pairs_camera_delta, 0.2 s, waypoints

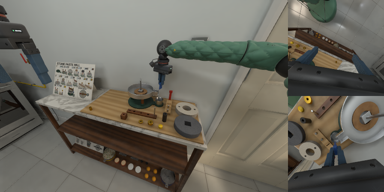R 117 -89 651, 0 86 51, -72 -35 60, 11. L -323 -47 259, 0 86 51, -100 -3 5, 110. Camera 446, 0 -86 -51

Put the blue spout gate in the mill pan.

R: position x=-22 y=+2 z=+8 rotation rx=-0.1 ry=-18.2 rz=-10.6 grip=-10 | L: position x=+0 y=+0 z=+0 rotation rx=+0.0 ry=+0.0 rz=+0.0
